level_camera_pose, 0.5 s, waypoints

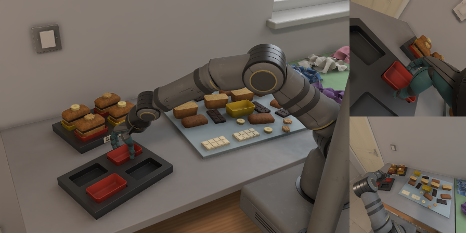R -148 649 899, 0 100 0, -72 0 70, 65, tips 13 0 104, 18 78 105, 3 78 105. Base. Camera 693, 0 51 86, 100 -1 0
R463662475500600500428500570065t500500500i500500500m500500500 B500500500

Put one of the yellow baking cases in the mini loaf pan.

R469650490498600499434499575067t500499500
